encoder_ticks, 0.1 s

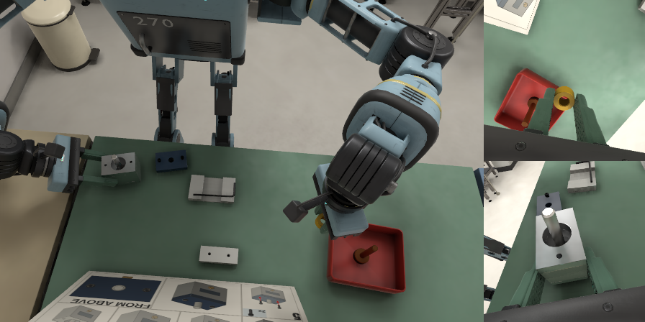R joints 90 50 -79 101 125 -58 -71, 451 -106 31, -19 80 -57, 97 24 0, 48. L joints 117 48 -81 82 90 -103 -42, 564 343 146, 0 3 -100, -97 -24 -1, 26. Torso joints 434. Base. Camera 768 176 740, -46 1 -89, -7 100 5
3075,2620,1149,3203,3469,1389,1245,48,3385,2599,1124,2985,3067,879,1566,26,434,0,0,2048

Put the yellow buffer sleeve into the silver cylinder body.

3074,2620,1148,3203,3468,1390,1244,38,3383,2565,1123,3057,3088,886,1673,20,434,0,0,2048
